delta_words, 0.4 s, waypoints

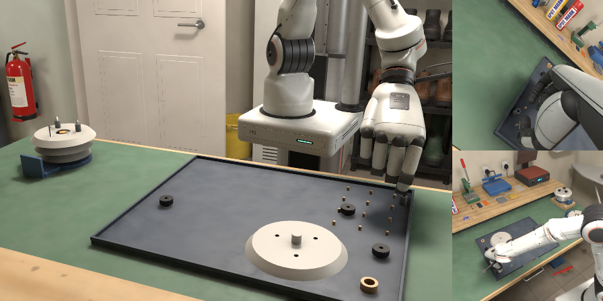R 326 395 815, -1 100 0, -27 0 -96, 15, tips 24 41 155, 25 93 156, 9 61 105, -14 57 94, -30 56 85. Base. Camera 1263, 0 36 93, 100 0 0

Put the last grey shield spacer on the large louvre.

R right 3 near 2 tipaway 0 open 1t500500500i500499500m500501499r500500500l500500500 B500500500
